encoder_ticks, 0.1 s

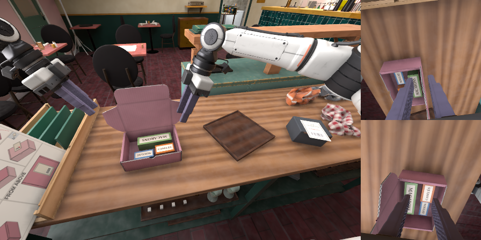R joints 101 34 -94 81 112 -80 -43, 528 -105 190, -1 33 -94, -100 0 1, 44. L joints 97 34 -85 52 113 -93 -69, 600 215 215, -1 -42 -91, 100 0 -1, 30. Torso joints 335. Base. Head -12 42. Camera 152 -18 511, 73 -16 -67, -21 -98 0
3199,2433,983,2974,3324,1138,1557,44,3152,2434,1081,2638,3334,994,1267,30,335,0,0,2048,1911,2527

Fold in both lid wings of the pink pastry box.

3199,2478,996,2916,3369,1115,1460,44,3152,2433,1081,2636,3334,994,1266,30,335,0,0,2048,1911,2527
